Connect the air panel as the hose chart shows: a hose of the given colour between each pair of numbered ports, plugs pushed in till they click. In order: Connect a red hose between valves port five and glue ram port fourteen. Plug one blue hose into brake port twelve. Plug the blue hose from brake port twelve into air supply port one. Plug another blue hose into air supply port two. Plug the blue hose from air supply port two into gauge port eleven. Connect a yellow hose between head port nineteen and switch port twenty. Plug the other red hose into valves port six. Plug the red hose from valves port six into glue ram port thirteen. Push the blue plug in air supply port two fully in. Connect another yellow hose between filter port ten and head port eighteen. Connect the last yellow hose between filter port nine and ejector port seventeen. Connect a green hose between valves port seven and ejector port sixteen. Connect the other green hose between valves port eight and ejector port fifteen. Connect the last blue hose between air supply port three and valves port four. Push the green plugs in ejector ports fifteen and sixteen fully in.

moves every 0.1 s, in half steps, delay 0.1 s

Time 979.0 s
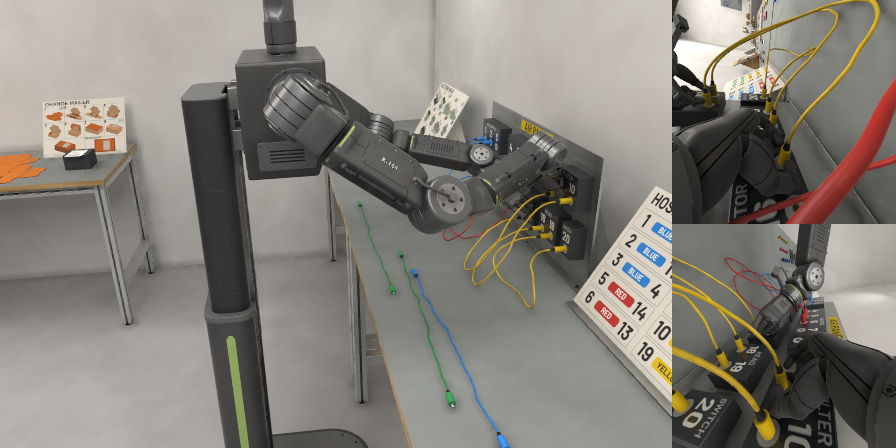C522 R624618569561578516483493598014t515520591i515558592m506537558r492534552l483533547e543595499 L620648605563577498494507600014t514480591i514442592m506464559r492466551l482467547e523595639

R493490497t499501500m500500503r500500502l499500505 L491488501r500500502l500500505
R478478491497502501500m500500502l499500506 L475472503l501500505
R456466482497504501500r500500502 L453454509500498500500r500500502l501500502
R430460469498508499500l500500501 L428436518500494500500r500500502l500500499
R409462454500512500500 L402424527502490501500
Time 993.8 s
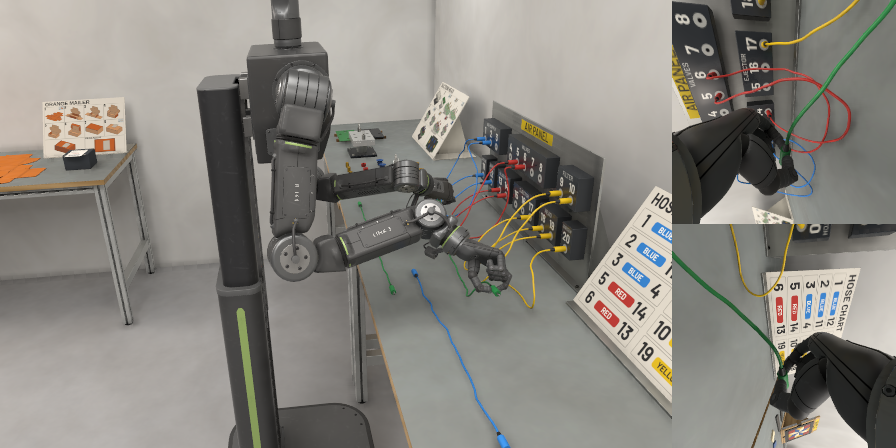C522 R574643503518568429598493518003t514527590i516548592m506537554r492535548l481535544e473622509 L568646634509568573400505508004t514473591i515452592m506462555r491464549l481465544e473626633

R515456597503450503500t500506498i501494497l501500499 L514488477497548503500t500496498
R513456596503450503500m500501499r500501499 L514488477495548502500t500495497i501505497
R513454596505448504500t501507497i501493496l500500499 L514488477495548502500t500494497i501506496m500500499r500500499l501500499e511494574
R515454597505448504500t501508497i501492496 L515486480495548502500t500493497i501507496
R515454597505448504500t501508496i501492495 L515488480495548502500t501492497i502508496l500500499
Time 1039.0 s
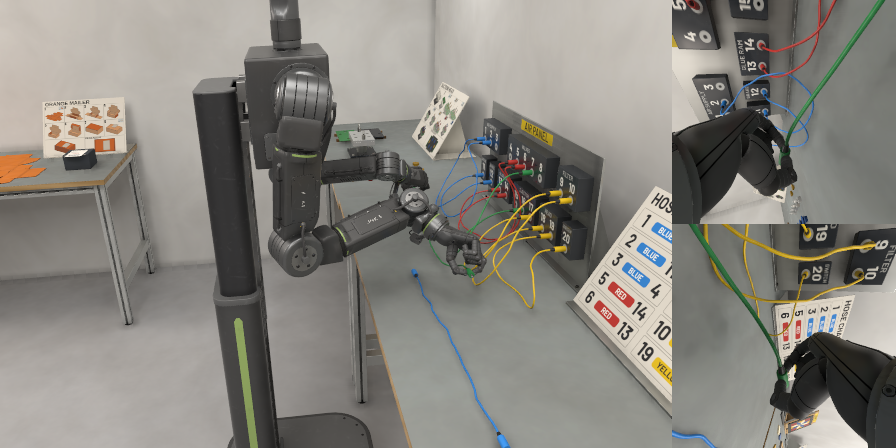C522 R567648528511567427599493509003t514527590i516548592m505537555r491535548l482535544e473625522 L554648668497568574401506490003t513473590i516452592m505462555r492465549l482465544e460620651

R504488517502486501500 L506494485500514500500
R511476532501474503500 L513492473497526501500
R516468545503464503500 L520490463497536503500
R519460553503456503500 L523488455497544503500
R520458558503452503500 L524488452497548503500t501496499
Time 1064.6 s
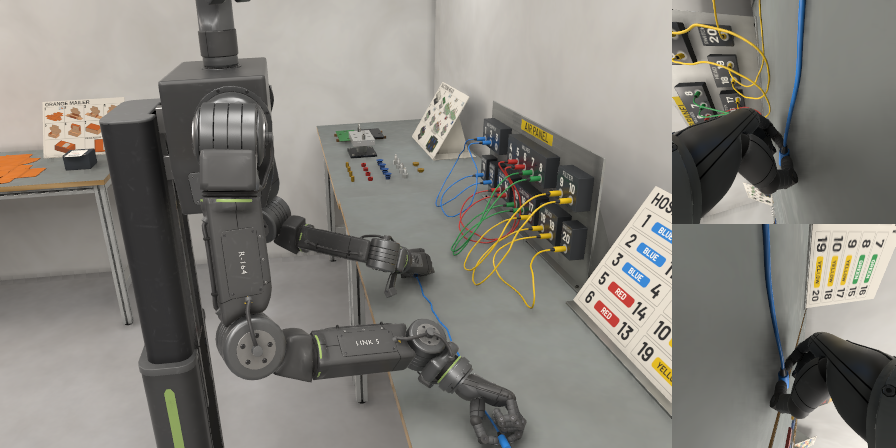C522 R560671427513567427599492511006t513525590i515551592m506537562r491534555l482533550e462622434 L543671575496568573401506489005t513474590i515449592m505464562r492467555l482467551e453625568

Rt501503500i501494499 Lt501500500i500501499
Rt501501499i500497498 Lt502497498i501504497m500500499r500500499l500500498
Rt501504498i501494497m500500498r500500498l501500498 Lt502494497i502507496m500500497r500500497
Rt502507496i502491494m500500497 Lt502493497i502508496
R497498501r500500497 L498498499i501508496m500500497l501500498
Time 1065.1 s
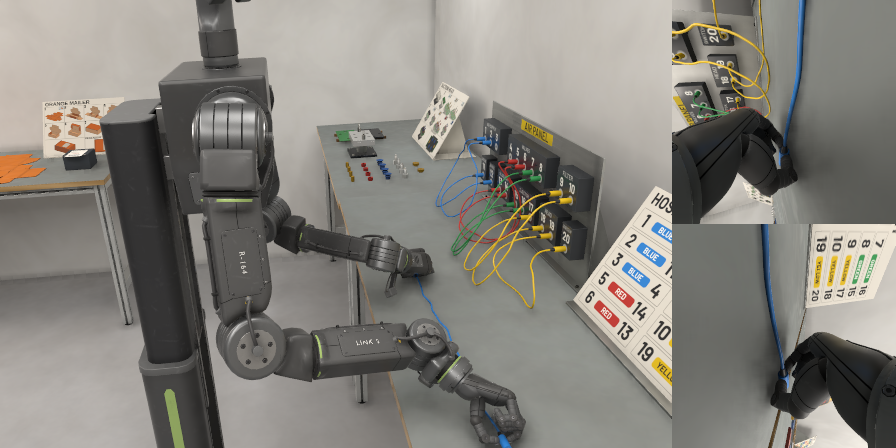C522 R560671427513567427599492511003t513527590i515549592m506537562r491534555l482533550e462622434 L543671575496568573401506489003t514473589i516451591m505464561r492467554l482467549e454625568

R497492501t502508497i502490495m500500497l501500498 L498492499t501493497m500500497r500500498
R496478505r500500498 L499478497r500500498l501500498
R496460509t501507498i501492497m500500497r500500498l500500498 L499460493t501494498i501507497m500500497r500500498l500500498
R495436513t501504499i501495498r500500498l500500498 L498436488t501496499i501505499r500500498l500500498
R495412517i501496498m500500497r500500498 L500414485t501497499i501504499m500500498r500500498l500500498e495500481
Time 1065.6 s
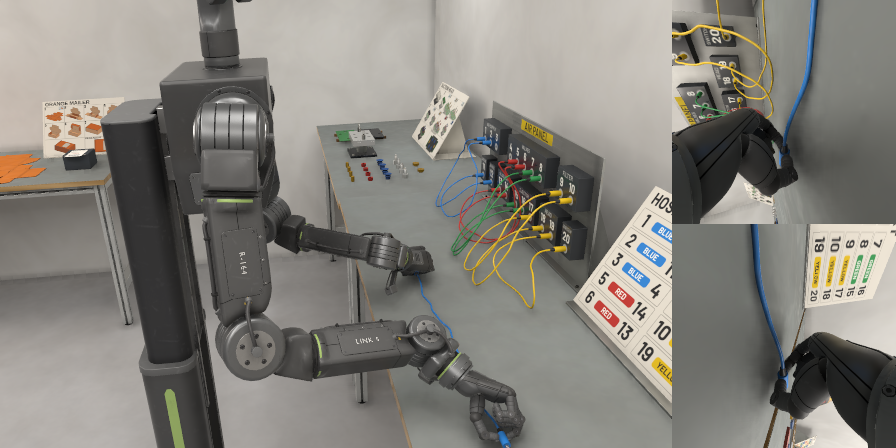C522 R560669428513567427599493511003t514527590i516548592m506537558r492534552l483533547e461622434 L543669574496568573401506489003t514473590i515451591m505464557r492467551l483467547e453625568

R495398517t500504498r500501498l500501498 L500400483m500499498r500499498l500499499e490502457
R495396517t500505498i500495497 L500398483t500496498l500499499e490502440
R497416514m500501498 L498416488t500495498i501505497l500499499e493500448
R496446509t501506497i501493496r500501499l500501499 L499446493t500494497i501506496m500499499r500499499l500499499
Rt501507497 L498474499t501493497i501507496l500499499
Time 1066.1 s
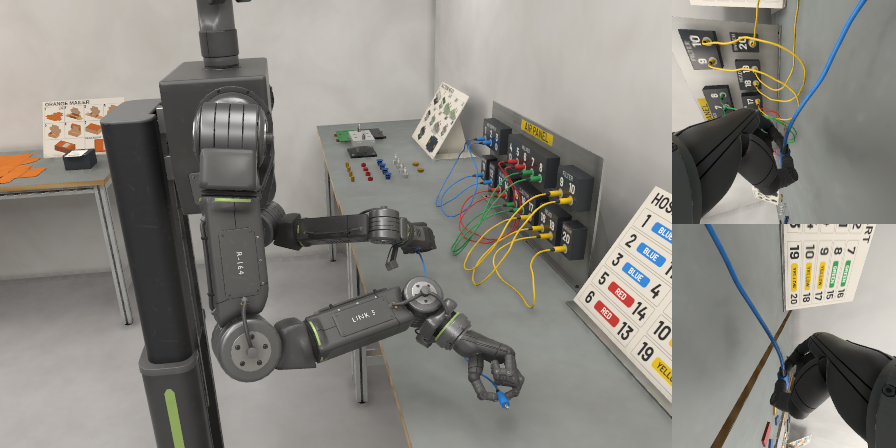C522 R559652431513567427599493511003t514527590i515548592m506537555r492534549l482534544e461621432 L544652571496568573401506489003t514473590i516452592m505463554r492466549l482466545e451626560

Rt500505498i501495497r500501499l500501499 Lt501492497l500499499
Rt500504499i501496498 Lt501495498i501505497r499499499
Rm500499501 Lt500497499i500503498
Rl500500501 Lm500501501r500499500
Rr500500501 Ll500501501
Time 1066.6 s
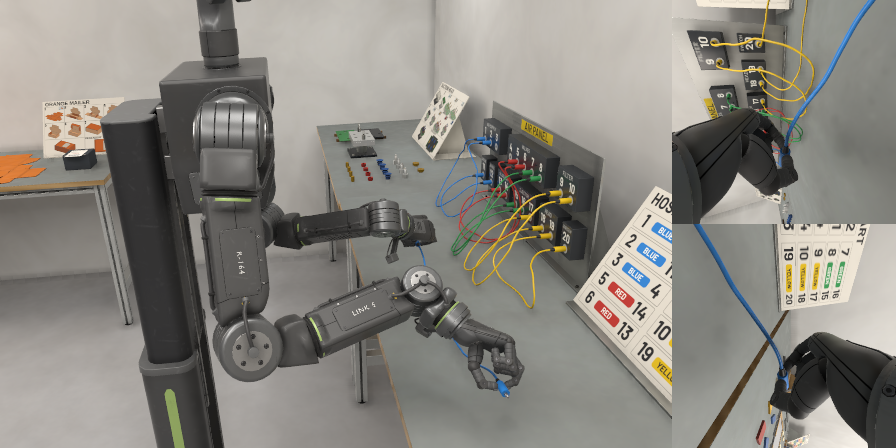C522 R559647432513567427599493511003t514527590i515548592m506538553r492535548l482535543e461621432 L544647571496568573401506489004t514473590i516452592m505462553r491465547l482465543e451626559

Lr500500501 B501505500
B503514500
B506523500
B508532500
B510540500
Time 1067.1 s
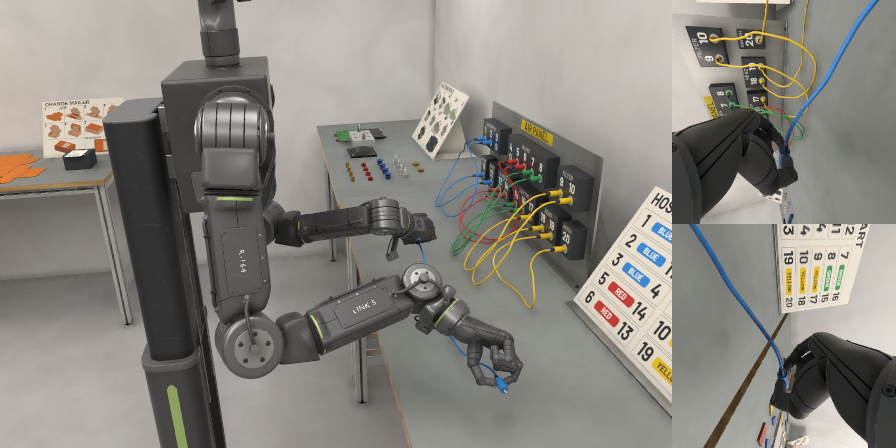C522 R559648434513567427599493511003t514527590i516548592m506537554r492535549l481535544e462621437 L544647573496567574401506489003t514473590i515452591m505463554r492465548l481466544e452626564

B512547500
B514554500
B515559500
B516564500
B517567500
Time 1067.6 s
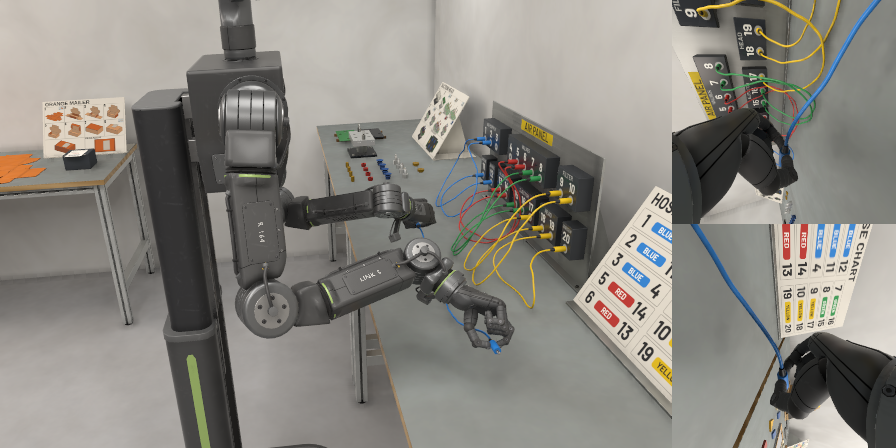C522 R563647460513567427599493511003t514527590i516548592m506537554r492535549l481535544e466621463 L548647598496567574401506489003t514473590i515452591m505463554r491465548l481466544e456626590

B517569500
B517569500
R498498499 B517569500
B517567500
B516564500
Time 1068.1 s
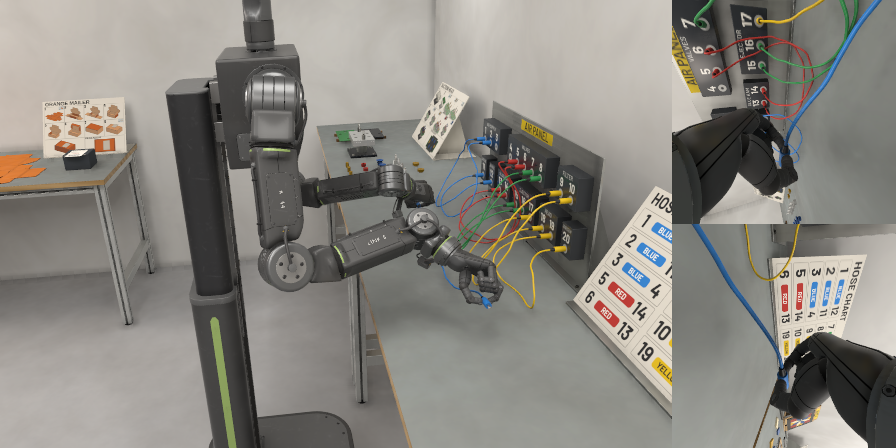C522 R569647500513567427599493511003t514527590i516548592m506537554r492535549l481535544e471621500 L554647639496568574401506489003t514473590i515452591m505463554r491465548l481466544e461626627

B515560500
B514554500
B512548500
B510541500
B508532499
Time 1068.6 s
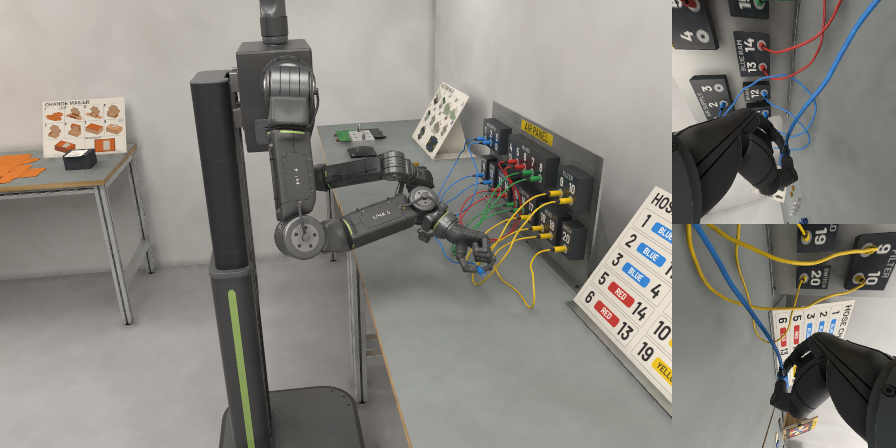C522 R573647532513567427599493511003t514527590i516548592m506537554r492535549l481535544e475621531 L558648671496568573401506489003t514473590i515452591m505463554r491465548l481466544e466626658

B506523500
B504515500
hold
hold
hold
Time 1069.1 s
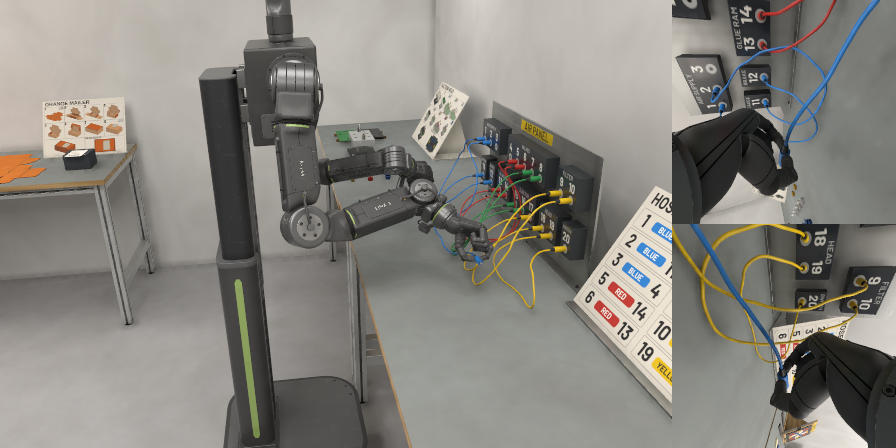C522 R575647543513567427599493510003t514527590i516548592m506537554r492535549l481535544e477621542 L560647682496568573401506489003t514473590i515452591m505463554r491465548l481466544e467626670

hold
hold
hold
R500494515500494500500 L501494503500506500500
R499488528500488500500 L504488502500514500500
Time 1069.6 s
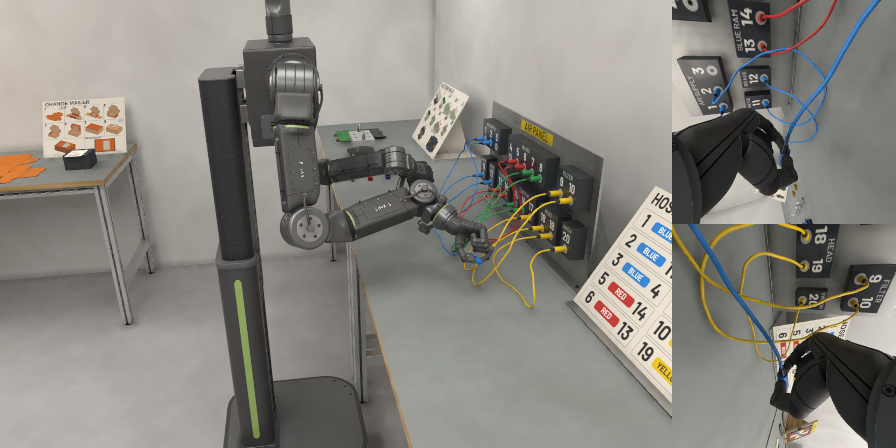C522 R575647542513567427599493510003t514527590i516548592m506537554r492535549l481535544e477621542 L560647681496568574401506489003t514473590i515452591m505463554r491465548l481466544e467626669

R501476555501476503500 L507478503497526501500
R503468577503464503500 L513468505497536503500
R506462595503456503500 L517462507495544502500
R508460603503452503500t501505497 L519458508495548502500t500496498i501504498
R506458606503452503500t501506497i501495497r500501499l501500499 L519458506495548502500t500495498i501505498r500500499l501499499
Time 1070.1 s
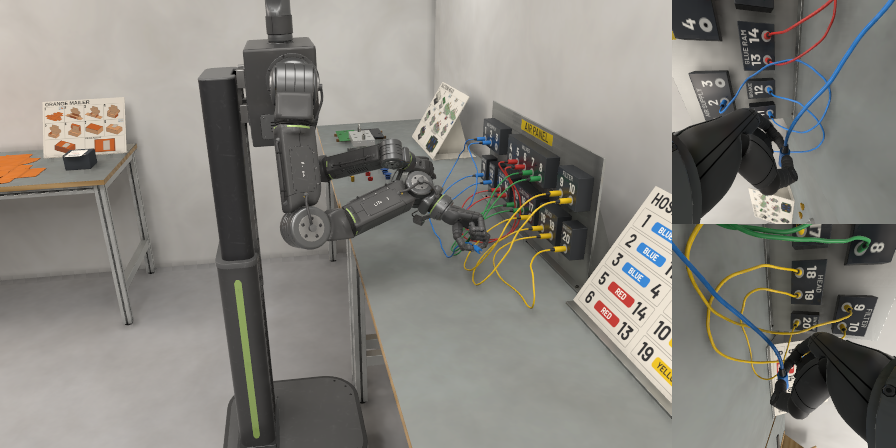C522 R576644551521568430597494524003t514527590i516548592m506537554r492535549l481535544e478621542 L562644681505568573400505503003t514473590i515452591m505463554r491465548l481466544e466626675

R506458606502452505500t501507497i501494497m500501499 L519456506497550503500t500494497i501506497m500499499
R506456606502450505500t501507496i501493496r500501498 L521456506497550503500t500493497i501507497r500499499
R507458604505450504500t501508496i501492496l500500499 L521456506495550502500i501508496
R509456605505450504500t501509496 L520456508495550502500t501492497
R509456605505450504500 L520456508495550502500
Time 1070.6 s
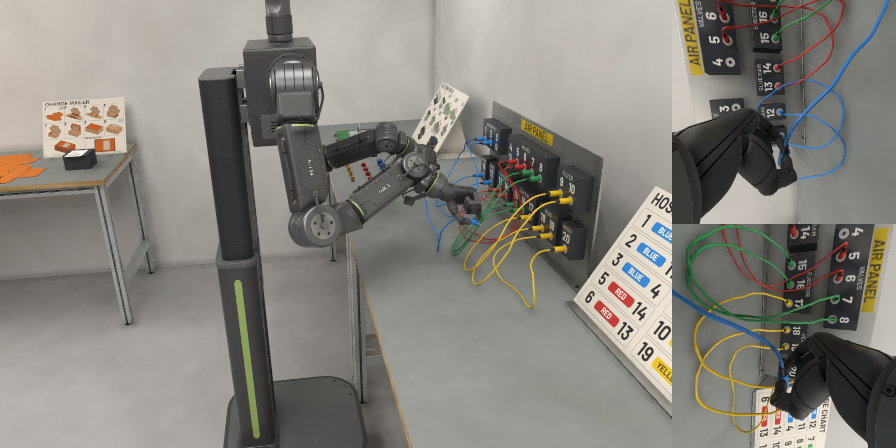C522 R578635574543570442583496556003t514527590i515548592m506538553r492536547l482535543e484620541 L567635682529571564408503539003t513473590i515452592m505462553r492464547l482465543e467624690

R509456605505450504500 L520456508495550502500t501492496
R509458605505450504500 L520454508494550504500
R509456605505450504500 L520454508494550504500
R509456605504450506500 L522454509494550504500
R509456605504450506500 L522456509495550502500
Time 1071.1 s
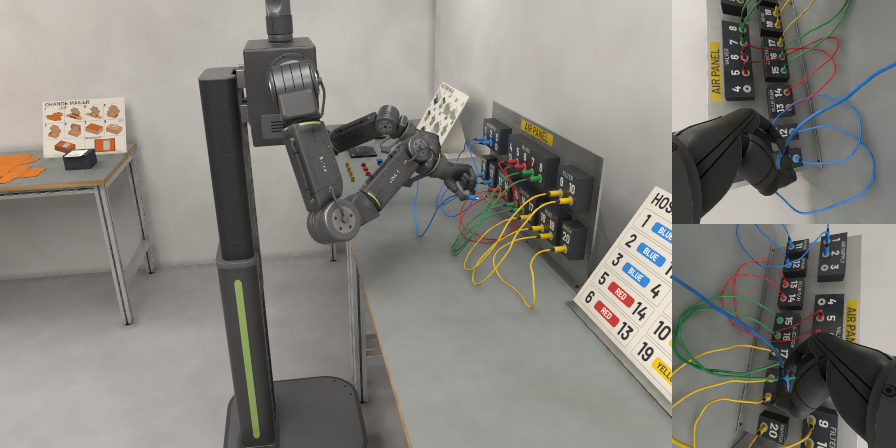C522 R581627595557572461560497580003t514527590i515548592m506538553r492536547l482535543e495619543 L572627683547573549426503567003t513473590i515452592m505462553r492464547l482465543e472617708

R511456606505450504500 L522456509495550502500
R511456606505450504500 L522456509494550504500
R511456606505450504500 L524456510494550504500
R516460604505450504500 L527458507494548504500
R524466600505452504500 L539464501495546502500
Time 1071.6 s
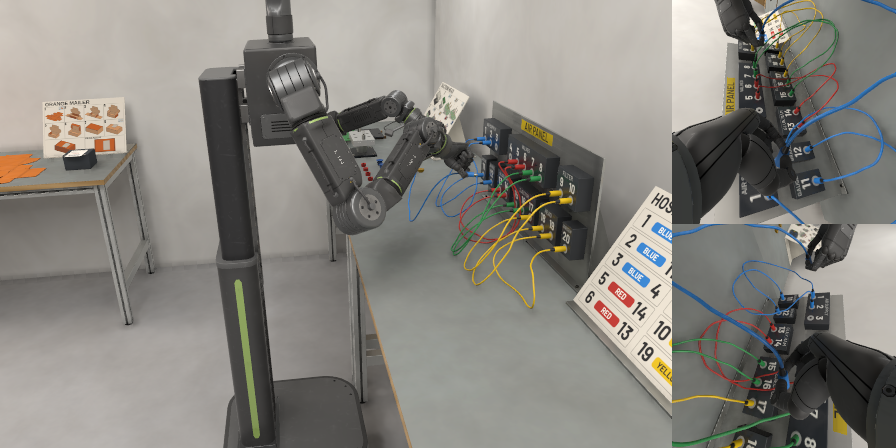C522 R584619617564575482530497595003t514527590i515548592m506538553r492536547l482535543e509615548 L578618684559576528453503588003t513472589i515452592m505462553r492464547l482465543e478605723

R546480592503456503500 L560480486495544502500
R570496587503460503500 L583498471497540503500
R589510578503464503500 L601512459497536503500
R598518572505468504500e579440556 L608518451497532501500
R592518559504476502500e573436549 L601518455497524501500
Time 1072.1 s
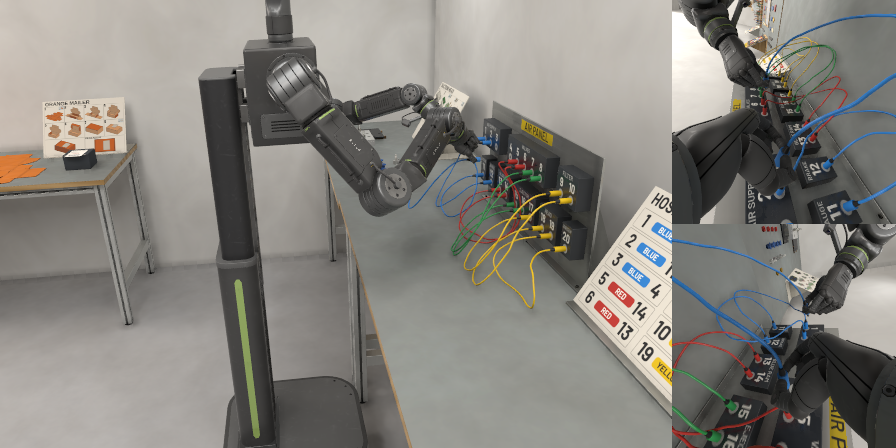C522 R594616636564577502502496600003t514527590i515548592m506538553r492536547l482535543e524607557 L590616681562578508481505598003t513472589i515452592m505462553r492464547l482465543e493598724

R581514546504484502500 L585516461
R558508528 L561510473
R536504517 L537506483
R520502510 L520504489
R511502505t501507497i501493496 L511502494t502494498i501507496
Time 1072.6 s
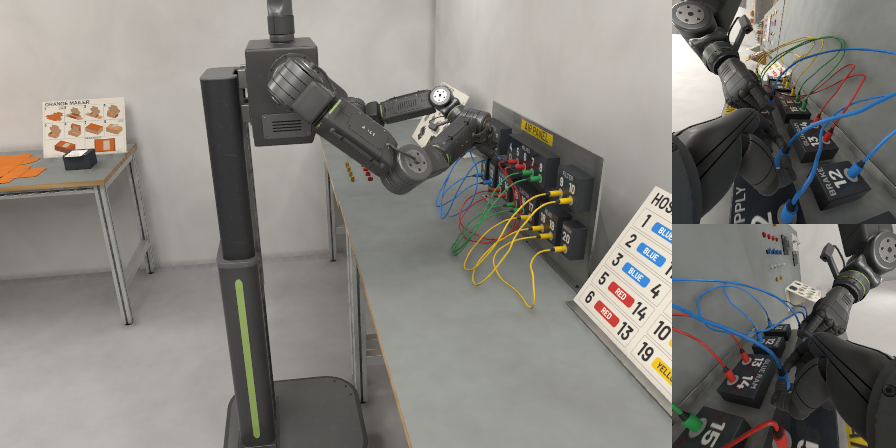C522 R608619645562578510490495599003t514527590i515548592m506538553r492536547l482535543e535597566 L606619675562578500491507599003t513472589i515452592m505462553r492464547l482465543e509597714

Rt501504498i501495497 Lt502497499i501504497
Rt501503498i501496498r499500501 Lt502498500i501503498
R500498500m500499501l500500501 Lm500501501r500500501
Rr500499501 Lt501497499r500501501l500501501
hold
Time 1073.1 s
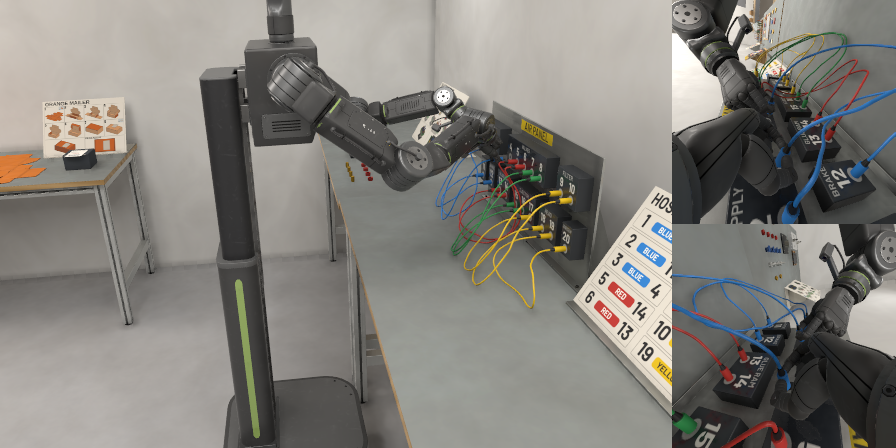C522 R610620647562578511490494599003t514527590i515548592m506538553r491536548l482535543e535596567 L609619674562578501491506599004t514473590i516452591m505462553r492464547l482465543e510596712

hold
hold
L498498499500502500500
R497498497
R498498495
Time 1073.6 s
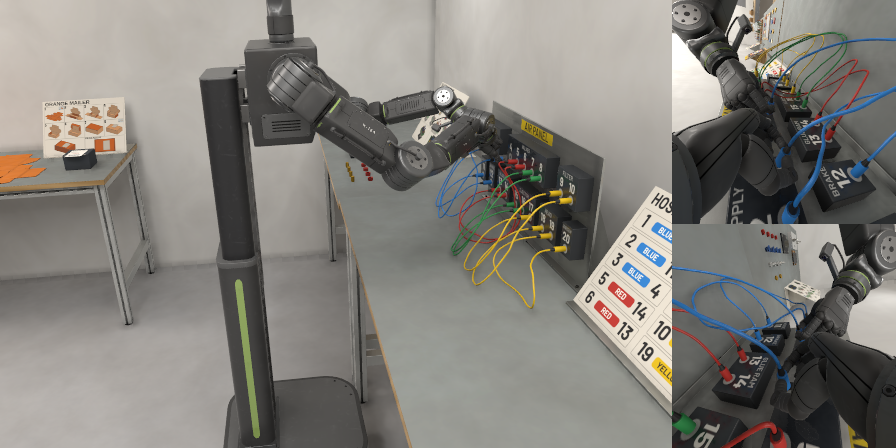C522 R611620647562577511490494599003t514527590i516548592m506537554r492535548l482535544e536596567 L609619674562578501491506599003t514473590i516452591m505463554r492465548l482466544e510596712

hold
hold
hold
hold
hold
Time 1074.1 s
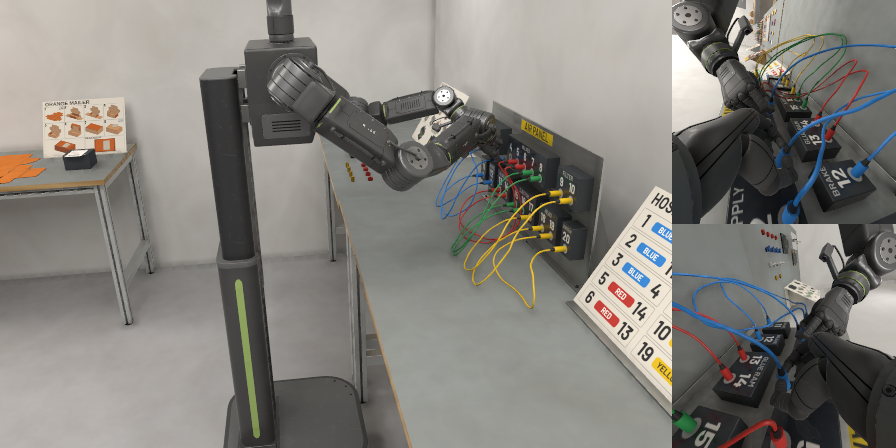C522 R611620646562577511490494599003t514527590i516548592m506537554r492535548l482535544e536596567 L609619674562578500492506599003t514473590i516452591m505463554r492465548l482466544e510596712

hold
R507494499 L501498498500494506500
R515492500 L504498500499490513500
R518492499 L509498499
R515494500 L509498499
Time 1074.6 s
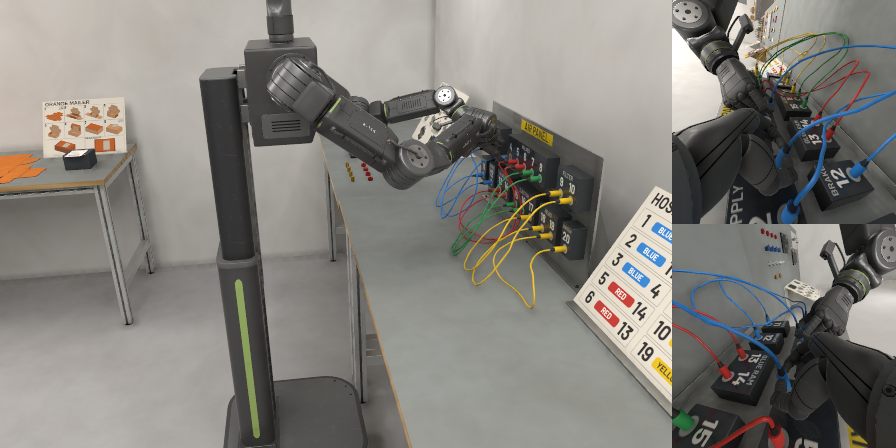C522 R612619647562577511490494599003t514527590i516548592m506537554r492535548l482535544e536596568 L609619674559580502489506599003t514473590i516452591m505463554r492465548l482466544e511596712

R512496498 L509498499
R509496499 L507498499
hold
R503498499 L503498499
Rt500504499m500500501
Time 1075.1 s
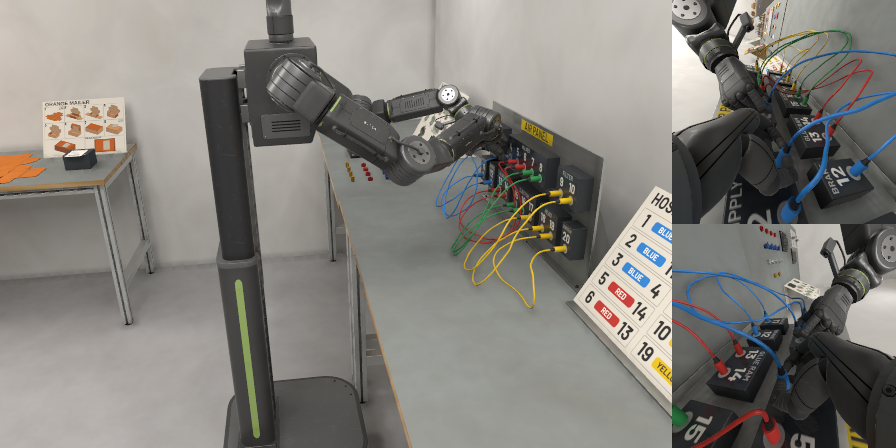C522 R614619647562577511490494599003t515527589i516548592m506537554r492535548l482535544e537594569 L611619674558582502487506599003t514473590i516452591m505463554r492465548l482466544e513595711

Rt500505498i501495497m500501500
Rt500506498i501494497r500501499 Lt500496498m500500501
Rt500507498m500500499l500500499 Lt500495498i500504499m500499500
Rt500508497i501493496m500500499 Lt500494497i501505498r500499499l500499499
Ri501492496 Li501506497m500500499
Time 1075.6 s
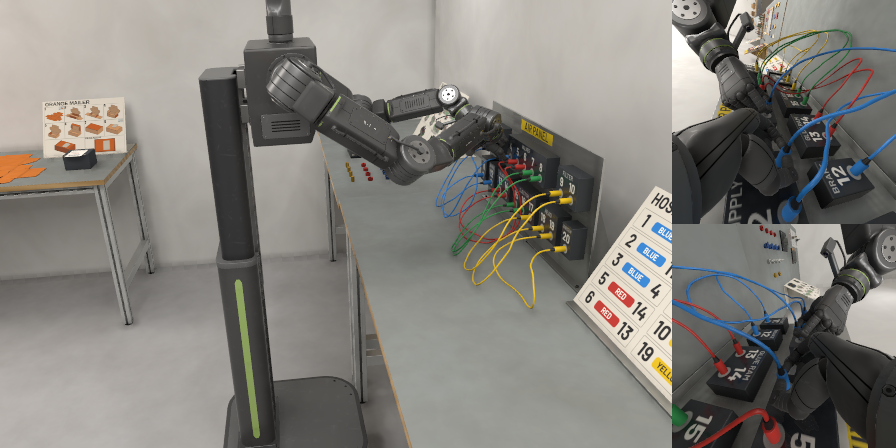C522 R614619647562577511490494599003t515527590i516548592m506538554r492536548l482535543e537594569 L611619674558582502487506599003t514473590i516452591m505463554r492465548l482466544e513594710

Rt500508497 Lt500493497i501507496m500500499
Lt500494498i500506497
Ri502492495 Li501507497r500500499
Lt501492497i502508496
hold
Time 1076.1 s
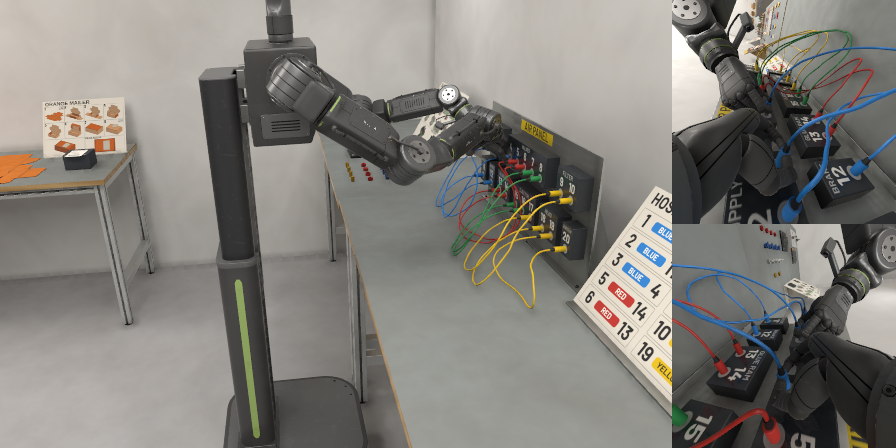C522 R615619647562577511490494599003t514527590i516548592m506538553r492536547l481535543e537594569 L611619674558582502487506599003t514473590i515452592m506462553r492464547l482465543e514594710

Rt501514493i502487492l501500501 Lt501486493i502513492r500500501
Rt502520489i503482487 Lt502481489i503518487
Rt502521488i503481486 Lt503480488
Ri505480485 Lt503479488i503519486r500500499
Rt503521487l500500499
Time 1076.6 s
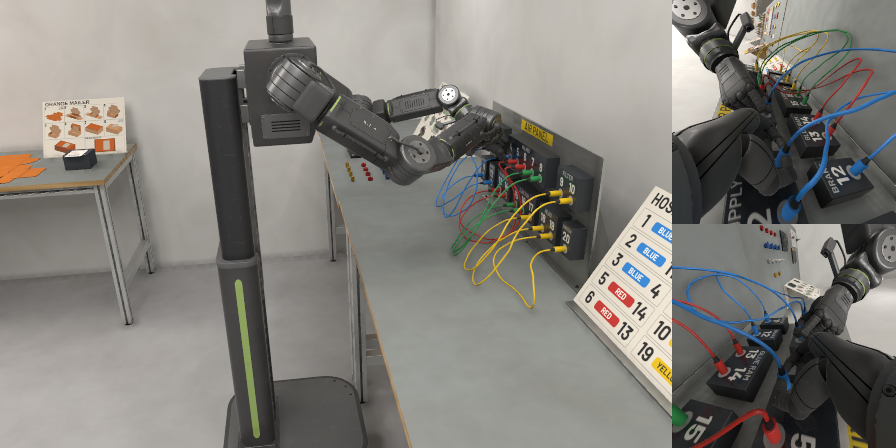C522 R615619647562577511490494599003t514527590i515548592m506538553r492536547l482535543e537594569 L611619674558582502487506599003t513472590i516452592m505462553r492464548l482465543e513594711

Li504520485
hold
R502498496 L501494498
R503498497 L503494499
R506498496 L506494500
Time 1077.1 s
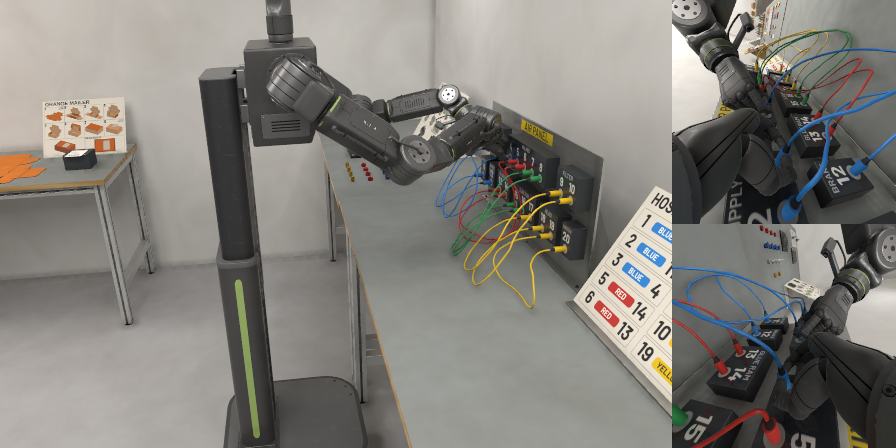C522 R615619647562578511490494599002t514528590i515548592m506538553r492536547l482535543e537594569 L611619674558582502487506599002t514472590i516452592m505462553r492464547l482465543e513594711

R510498497 L508496501
R510500496 L510498502
R512500496 L512498503
R515500495 L514498502
R517500496 L514498502
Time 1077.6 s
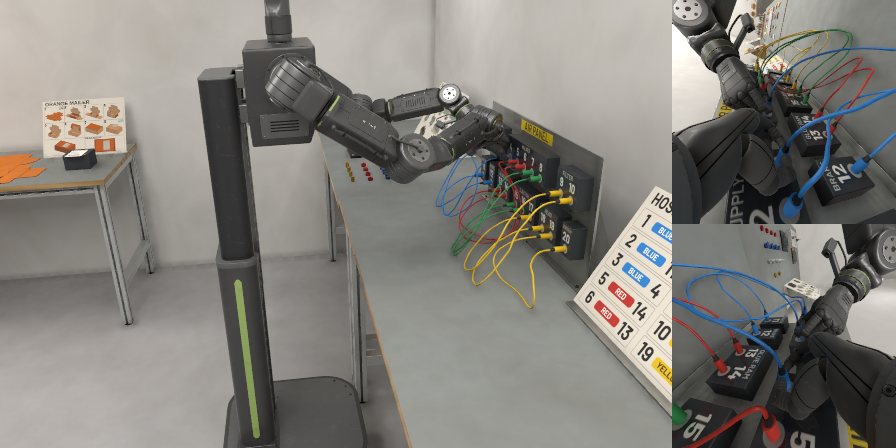C522 R615619647562578511490494599002t515528590i515548592m506538553r492536547l482535543e538593570 L612619675558582502487506599002t513472590i516452592m505462553r492464547l482465543e514594710

R517498496 L516498502
R519500495 L518498503
R519500497 L516498502
R517498496 L514498502
hold
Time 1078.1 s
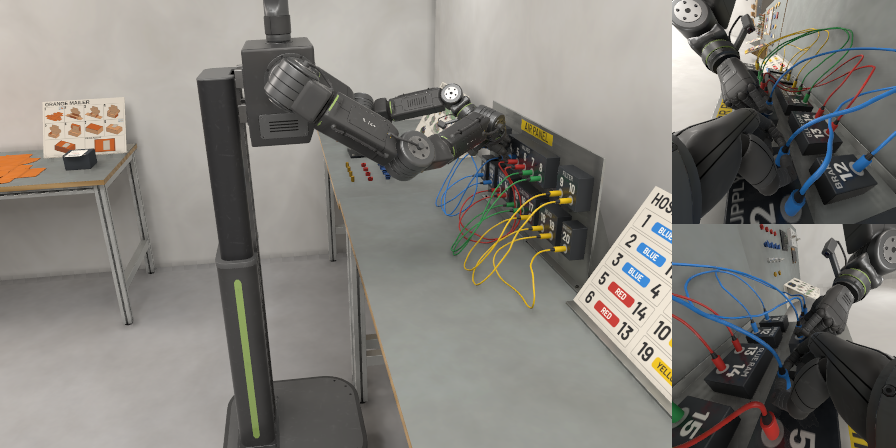C522 R617619647562577511490494599002t515528590i515548592m506538553r492536547l482535542e539592571 L613619675558582502488506599002t513472590i516452592m505462553r492464547l482465543e516593709

R510500496 L511498500
R502500496 L501498498
R497498497 L497498497
hold
hold
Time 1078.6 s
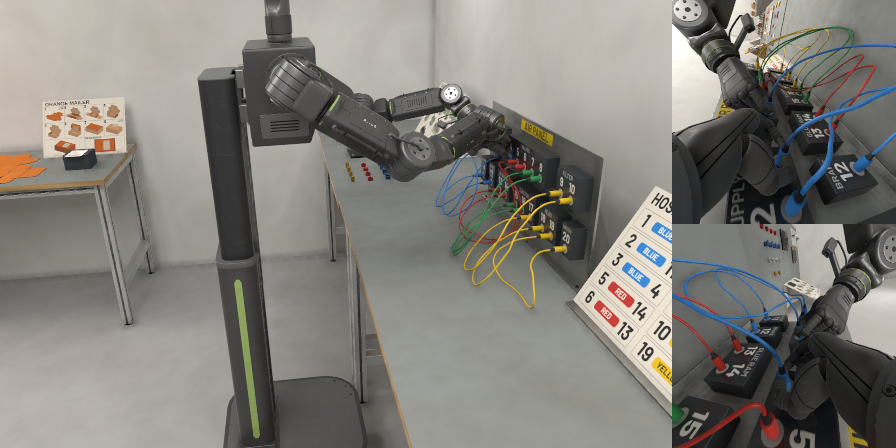C522 R617619647563577511490494599002t515528590i515548592m506538553r492536547l482535542e538592571 L613619675558581502487506599002t513472590i516452592m505462553r492464547l482465543e515593709

hold
hold
Rt503520488 Lt504481489
Rt501510495i502489494 Lt502490496i502511494
Rt500499500i500499500 Lt500501500i500501500
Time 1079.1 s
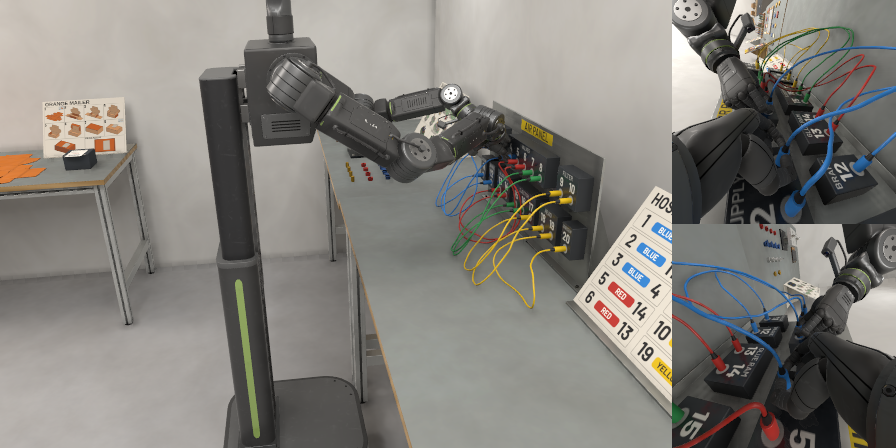C522 R616619647562577511490494599002t515528590i515548592m506538553r492536547l482535542e538593570 L613619675558581502487506599002t513472590i516452592m505462553r492464547l482465543e515594710

Ri500501500 Li500499500
Rt500498500i499502500 Lt500502500i500498500
Rt500498500i500502500 Lt500502500i500498500
R499500497t500496500i500503500 Lt500503500i500497500
Rt499494500i499509499m500499504r500500502l500499501 Lt500507500i499491499m500501504r500502502l500501501
Rt499496501i499507499m500500505r500498505l500498505 Lt500504500i499493499m500500505r500502505l501503504
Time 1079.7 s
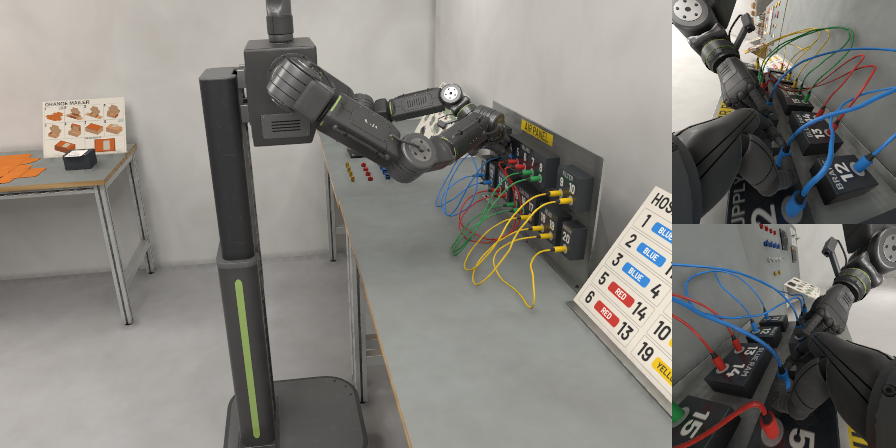C522 R616619647562577511490494599007t515525590i515551593m506538553r492536547l482535542e538593570 L613619675558581502487506599007t513475590i515449593m506462553r492464547l482465543e515594710

Rm500500505r500499503 Lt501502500m500500505r500501504l501502506
Rm500500505r500497504l500499508 Lm500500505r500500503
R496494498i500499500r500498503l500500507 L496494498m500501504r500500502l500501505
R490486498m500499503l500500506 L490486498501500503500l500500505
R473474491500502500500r500500502l500501504 L473474502m500500502r500500502l499500505
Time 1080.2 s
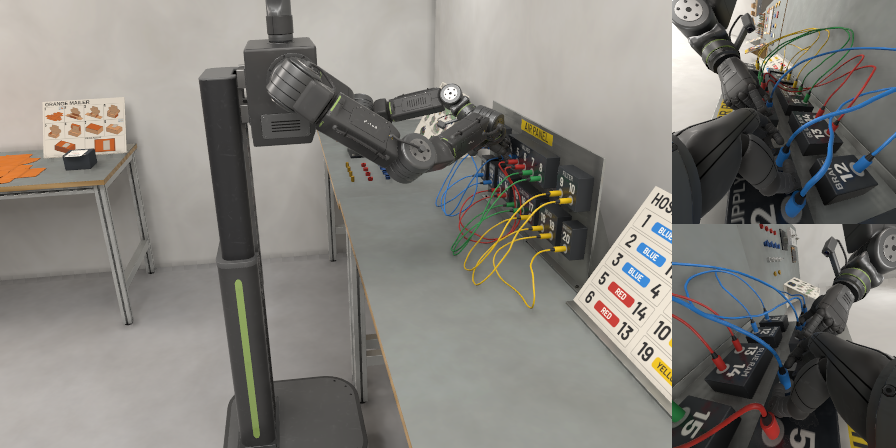C522 R616619646563577511490494599014t514521591i514558592m506537560r492533553l482532550e538593570 L613619675558581502487506599013t514479590i514442592m505463561r492466552l483468549e515594710

R450464480500504500500 L449462507l499499504
R423460462498506499500l501500500 L421458519500500500500r500500502l500500501
R399462446498510499500r500501501l501499497 L393460530l501500499
R389470429499514497500 L382472525l501500498
R389480412499520497500l500500498 L382486508
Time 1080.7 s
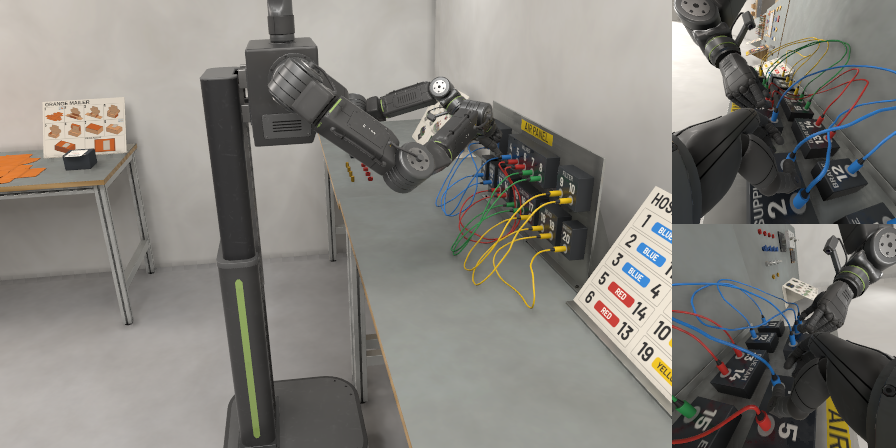C522 R607613642563577508493495600013t514521591i514557592m506536562r492533555l482533553e535597561 L603613677558582503487506599013t514479590i514442592m505463563r492466555l482468553e507594718

R397490397499522497500l500500499 L394502480500502500500l500500498
R406498386498526499500 L403512458e433522520
R411502379498528499500l500500499 L409520441500502500500
R412504378498528499500 L412520436
R417504375499528497500 L413522432
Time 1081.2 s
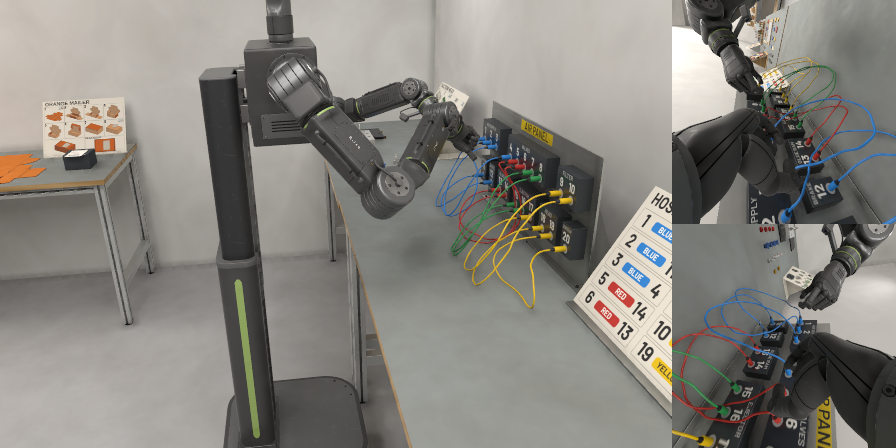C522 R587610622565576498508495600013t514521591i514557592m506536562r492534556l482532551e521604542 L582612674558581503487506599013t514479590i514442592m505463563r492466555l482468551e491598726

R421506375497530497500e403500404 L416522431498502499500
R441508370497532497500e405490409 L427524429499502497500
R466512365497536497500 L445524428
R492512361497540497500 L465526427
R506512358495542496500 L480528427501502498500
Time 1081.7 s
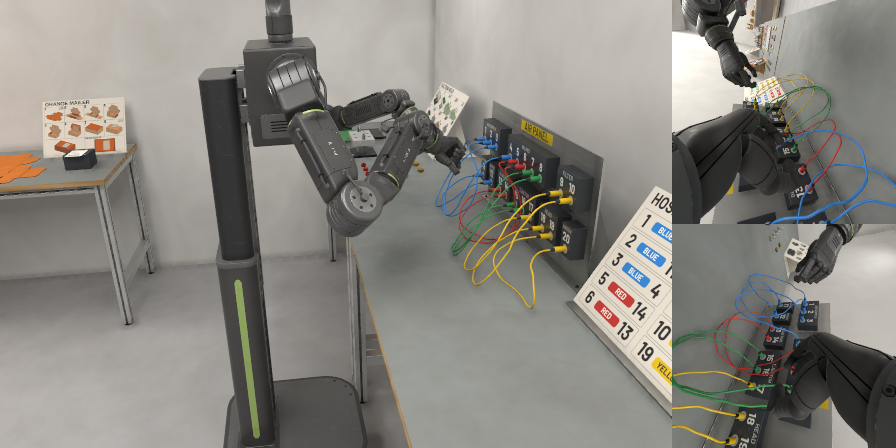C522 R574611597565574485528495596013t514521591i514557592m506536562r492534556l482533550e503604523 L567617661559581502488506599013t514479590i514442592m505463563r492466555l482468550e483603724

R510512355495544496500 L485528425
R508508354496544494500 L487528426
R501504354496544494500 L486528427499502497500
R495500353496544494500 L488528428
R489496353496546494500e428460460 L487528426499502497500e502536438
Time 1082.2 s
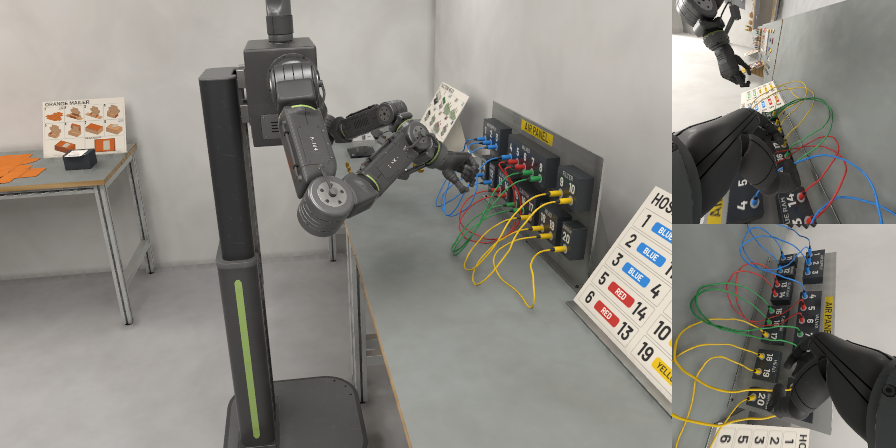C522 R575614571561572467551495586013t514521591i514557592m506536562r492534556l482533550e489596509 L564622648560580502489506599013t514479590i514442592m505463563r492466555l482468550e484610715

R484494353496546494500e428466470 L488528424
R481492356496546494500 L487528426502502496500
R477492361495546496500 L482528428
R475494366495544496500 L477526430
R472498374495542496500 L470524436499500497500
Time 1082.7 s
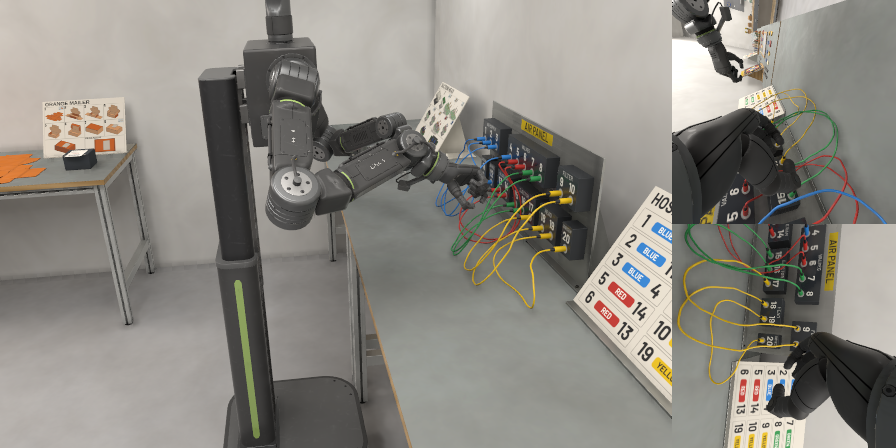C522 R573613539550570448576494565013t514521591i514557592m506536562r492534556l482533550e474589502 L562629631561579501490506599013t514479590i514442592m505463563r492466555l482468550e485616703

R473500392495534496500 L470520447
R478500417495526496500 L474514459
R483500446496518498500 L482508475
R489500468 L489504485
R493500484498506499500
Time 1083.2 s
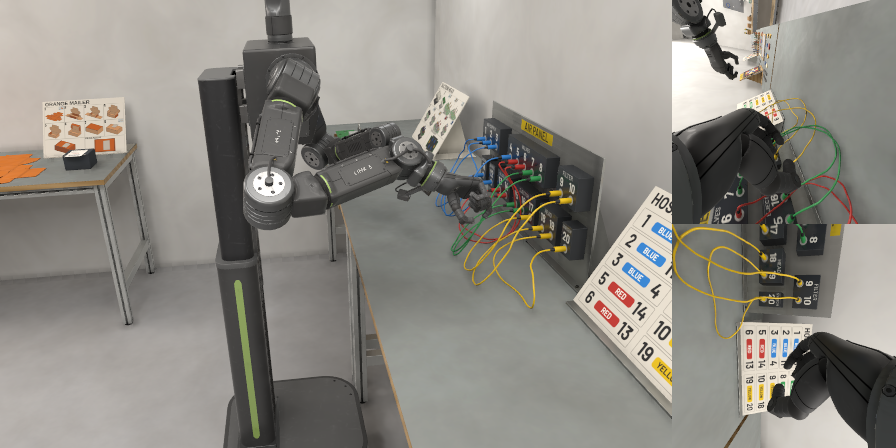C522 R569613520540568438587493548013t514521591i514557592m506536562r492534556l482533550e464589503 L558633621562578501490506599013t514479590i514442592m505463563r492466555l482468550e482620695

R496498494498504499500 L496502498
hold
hold
R497498501
hold
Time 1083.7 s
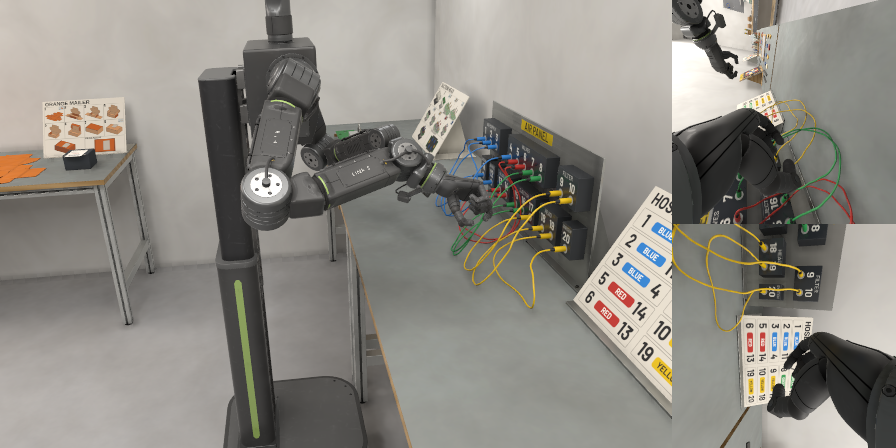C522 R568613516537567436589493544013t514521591i514557592m506536562r492534556l482533550e463590504 L557633620562578501490506599013t514479590i514442592m505463563r492466555l482468550e482621695

hold
hold
hold
R498498506
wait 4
B501499500
B508496500
